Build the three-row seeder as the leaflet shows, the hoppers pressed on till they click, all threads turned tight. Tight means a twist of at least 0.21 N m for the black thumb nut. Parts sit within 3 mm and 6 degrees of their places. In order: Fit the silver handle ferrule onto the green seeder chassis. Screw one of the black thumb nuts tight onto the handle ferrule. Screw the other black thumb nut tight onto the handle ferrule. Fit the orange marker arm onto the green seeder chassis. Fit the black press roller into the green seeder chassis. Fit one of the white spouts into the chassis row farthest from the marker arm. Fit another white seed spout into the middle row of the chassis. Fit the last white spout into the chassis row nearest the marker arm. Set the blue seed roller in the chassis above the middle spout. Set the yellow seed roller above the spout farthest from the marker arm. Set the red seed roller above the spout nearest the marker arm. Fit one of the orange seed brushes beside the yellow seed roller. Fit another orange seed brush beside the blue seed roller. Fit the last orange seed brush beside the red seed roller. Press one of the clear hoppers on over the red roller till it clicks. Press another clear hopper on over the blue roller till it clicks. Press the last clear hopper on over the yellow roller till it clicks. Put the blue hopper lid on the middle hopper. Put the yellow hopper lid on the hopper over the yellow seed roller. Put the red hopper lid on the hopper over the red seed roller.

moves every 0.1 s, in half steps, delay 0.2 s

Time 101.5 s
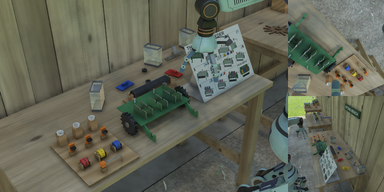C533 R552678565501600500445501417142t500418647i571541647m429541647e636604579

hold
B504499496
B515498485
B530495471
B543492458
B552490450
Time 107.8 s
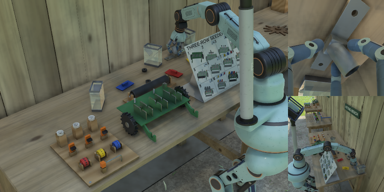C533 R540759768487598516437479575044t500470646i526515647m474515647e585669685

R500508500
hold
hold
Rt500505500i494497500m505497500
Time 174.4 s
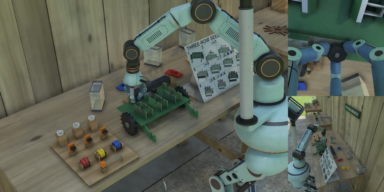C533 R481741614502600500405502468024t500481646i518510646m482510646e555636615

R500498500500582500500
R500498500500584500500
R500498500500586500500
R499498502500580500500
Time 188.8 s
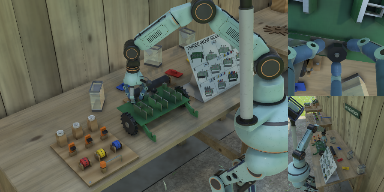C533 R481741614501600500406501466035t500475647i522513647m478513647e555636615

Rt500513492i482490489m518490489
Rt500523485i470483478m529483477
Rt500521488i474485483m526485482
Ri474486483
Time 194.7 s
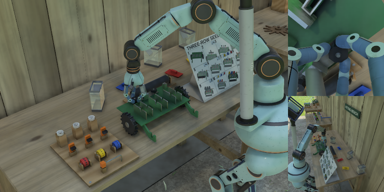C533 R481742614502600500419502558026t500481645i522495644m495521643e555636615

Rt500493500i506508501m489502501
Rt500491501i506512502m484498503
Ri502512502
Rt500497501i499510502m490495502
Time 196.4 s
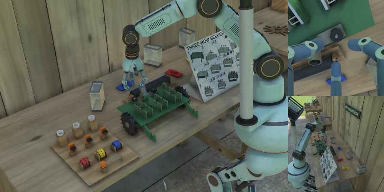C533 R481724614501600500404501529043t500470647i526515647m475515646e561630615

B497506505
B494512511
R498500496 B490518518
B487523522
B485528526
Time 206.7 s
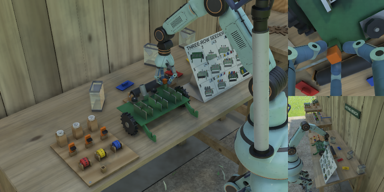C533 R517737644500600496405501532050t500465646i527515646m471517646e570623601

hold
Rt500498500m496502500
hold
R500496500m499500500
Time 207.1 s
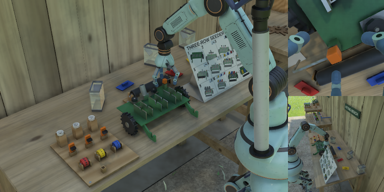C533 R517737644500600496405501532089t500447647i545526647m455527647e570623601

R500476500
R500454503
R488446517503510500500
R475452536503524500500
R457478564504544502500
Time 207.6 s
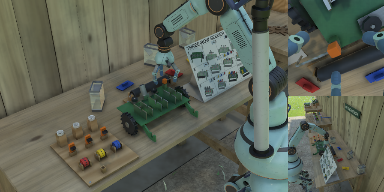C533 R517730644499600496405501532090t500447647i546526647m454526647e572621599

R441512585507558502500
R442554584507556502500
R452584568508546504500
R469586547505532503500
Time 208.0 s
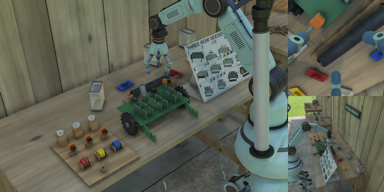C533 R507728659498600500422498563090t500447647i546526647m454526647e564631608

R483570527503518503500
R493542514503508503500
hold
hold
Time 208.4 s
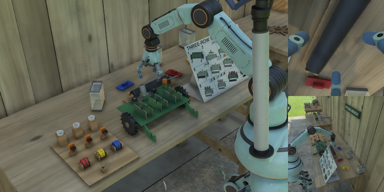C533 R501745668497600503437496578090t500447647i546526647m454526647e558642614

hold
R492528494500498500500
R485554489500496500500
R489560493
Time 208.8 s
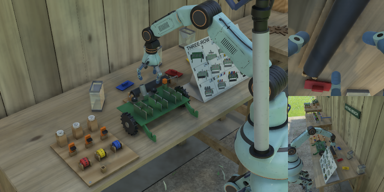C533 R500745669497600504437495578090t500447647i546526647m454526647e558643615

R497552497
R500530500
R500508500
hold
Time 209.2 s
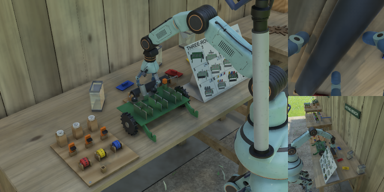C533 R499758667497600504436495577090t500447647i546526647m454526647e555648616

hold
Rt500506500i495497500m505497500
Rt500512500i490494500m510494500
Rt500512500i490494500m510494500
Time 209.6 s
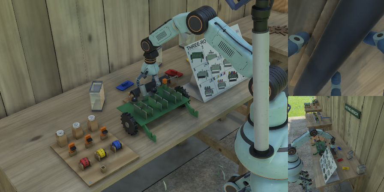C533 R499758667497600504436495577084t500450647i544525647m456525647e555648616

Rt500512500i490494500m510494500
Rt500504500i497498500m503498500
Rt500505499i494497499m506497499
Rt500508497i490494497m510494497
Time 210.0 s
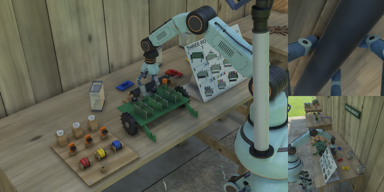C533 R499758667497600504436495577063t500461647i534520647m466520647e555648616

Rt500512497i486491496m514491496
hold
Rt500513497i489492497m511492497
hold
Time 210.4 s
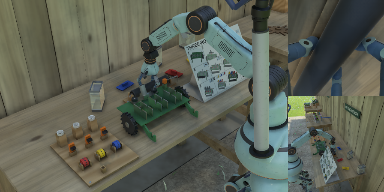C533 R498758667497600504436495577053t500462646i527518645m473518645e555648616

hold
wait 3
R500496500
hold
hold
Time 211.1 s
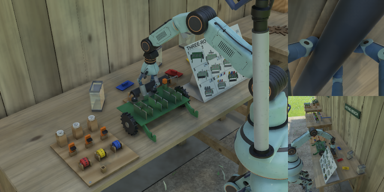C533 R498758667497600504436495577050t500462646i525518645m475518645e555648616

hold
R500472500
R500444497
R497422487
R493410472501500502500
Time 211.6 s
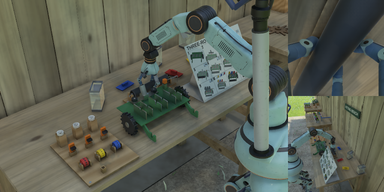C533 R498754667497600504436494577050t500463646i525518645m476518645e556645615

R485400445503498503500
R482398419504498502500
R487402402504500502500
R492412393504500505500
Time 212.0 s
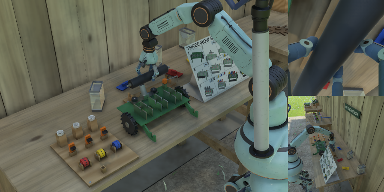C533 R496734658495600506436492576050t500463646i525518645m476518645e561631605

R502438379505500506500
R512468370505500506500
R526494365506500508500
R539514372506500508500
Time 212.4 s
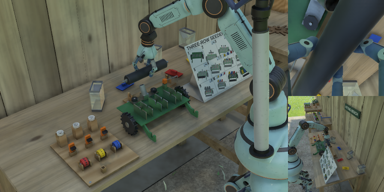C533 R495719634491599511436486576050t500463646i525518645m476518645e571617588

R557522375505500506500
R569522383505500506500
R581530391505500506500
R584542404504500505500
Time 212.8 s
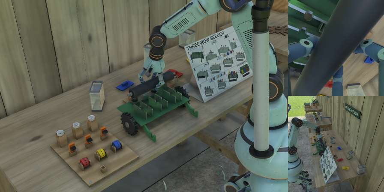C533 R505722606485597517437477574050t500462646i524518645m476518645e584608577

R575574425503500503500
R560600447501500502500
R534600472500500500500
R515586487
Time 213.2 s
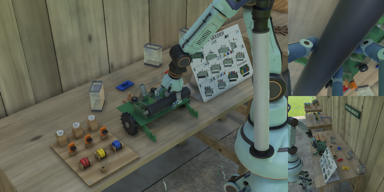C533 R522735587481596522438471573049t500462647i524518645m476518645e585607573

R506546495
R504514499
hold
hold
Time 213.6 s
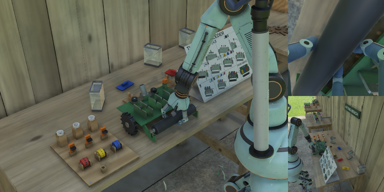C533 R525750584481596522438471573049t500462647i524518645m476518645e575612573

hold
hold
R500500500
hold
hold
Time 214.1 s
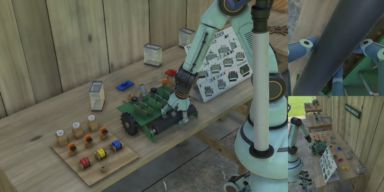C533 R525750585481596522438471573049t500462647i524518645m476518645e575612573

hold
R498504504
R496510508
R495506504497500503500
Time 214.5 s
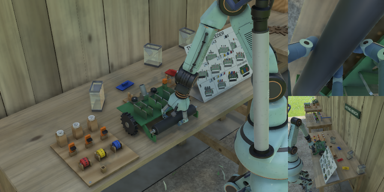C533 R525750585481596522438471573049t500462647i524518645m476518645e574612574

R497502500497500505500
R502506499495502507500
R502512499
R503512500497500503500
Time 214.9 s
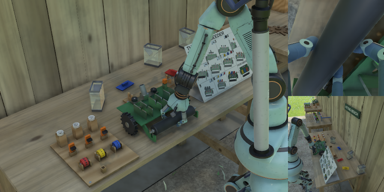C533 R524752585478595520439471574049t500462647i524518645m476518645e573613575

R503506500
R505500503
R507500505
R505506503502500499500
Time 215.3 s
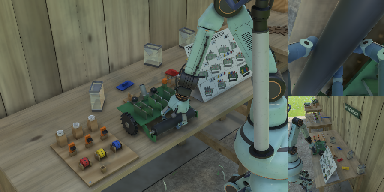C533 R524754586476595519440471574049t500462647i524518645m476518645e571614575

R503510500503500495500
R499512498505500493500
R497514497503500495500
R499512498503500497500
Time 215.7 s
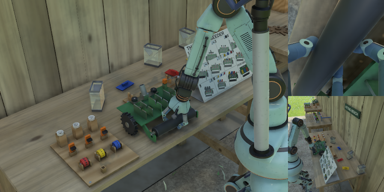C533 R525756586479596521439471574049t500462647i524518645m476518645e569615575

R500506500502500499500
R502502499
hold
hold
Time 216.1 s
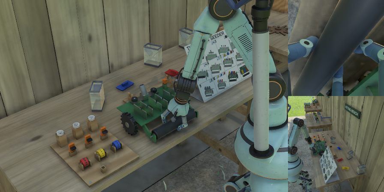C533 R525758586481596522438471573049t500463646i524518645m476518645e567616575

R500502500t500510497i496494498m504494498
Rt500502499i504498500m496499500
Rt500493500i513504501m487504501
Rt500490501i516505502m484506502
Rt500490500i516505501m484505501
Rt500495500i509503501m491502501
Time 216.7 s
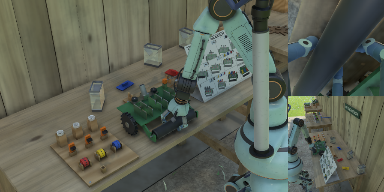C533 R525758586481596522438471573065t500457646i534521646m467521646e566617575

Rt500499500i503501500m497500500
hold
R500488500i499499500
R498468501
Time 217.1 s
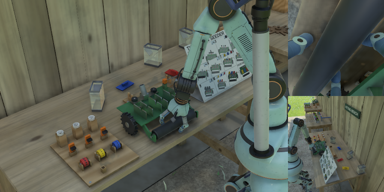C533 R525758586481596522438471573079t500453647i542524647m459524647e566617575

R500456500
R499456498
R499470498
R500486500
